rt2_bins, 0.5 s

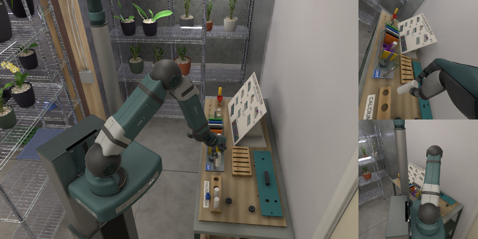R 196 508 233, 11 1 -99, 14 99 2, 8, tips 15 31 125, 15 65 126, 7 44 66. Base. Camera 678 -343 1236, -50 59 -63, 78 63 -3

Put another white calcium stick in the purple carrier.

0 81 207 130 127 128 156 255 128 128 128 128 128 128 128 128 128 128 128 128
